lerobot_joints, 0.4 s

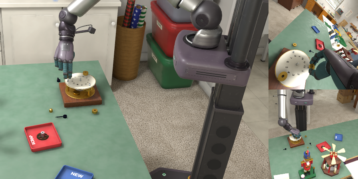R joints 20 67 17 73 23 56 -125, 575 13 114, 0 0 -100, -13 99 0, 14, tips 14 31 124, 23 59 125, 7 61 125, -10 43 56, -22 42 51. Torso joints 847. Base. Camera 260 1416 977, 2 -84 -54, -99 -9 11
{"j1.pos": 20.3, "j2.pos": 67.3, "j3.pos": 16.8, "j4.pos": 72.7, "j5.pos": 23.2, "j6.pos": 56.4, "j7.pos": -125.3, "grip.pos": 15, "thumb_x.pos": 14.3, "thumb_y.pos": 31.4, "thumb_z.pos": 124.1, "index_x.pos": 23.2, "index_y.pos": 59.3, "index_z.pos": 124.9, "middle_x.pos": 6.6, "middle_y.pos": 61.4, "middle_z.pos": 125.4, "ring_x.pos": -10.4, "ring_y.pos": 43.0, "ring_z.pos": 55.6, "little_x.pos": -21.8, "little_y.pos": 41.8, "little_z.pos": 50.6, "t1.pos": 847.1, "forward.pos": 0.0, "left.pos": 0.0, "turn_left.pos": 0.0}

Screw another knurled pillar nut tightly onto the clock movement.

{"j1.pos": 20.4, "j2.pos": 69.0, "j3.pos": 16.9, "j4.pos": 72.2, "j5.pos": 23.0, "j6.pos": 55.5, "j7.pos": -125.9, "grip.pos": 0, "thumb_x.pos": 15.0, "thumb_y.pos": 48.1, "thumb_z.pos": 118.9, "index_x.pos": 22.1, "index_y.pos": 52.8, "index_z.pos": 122.9, "middle_x.pos": 5.9, "middle_y.pos": 50.4, "middle_z.pos": 120.4, "ring_x.pos": -10.6, "ring_y.pos": 43.4, "ring_z.pos": 55.3, "little_x.pos": -21.0, "little_y.pos": 40.9, "little_z.pos": 51.2, "t1.pos": 847.2, "forward.pos": 0.0, "left.pos": 0.0, "turn_left.pos": 0.0}
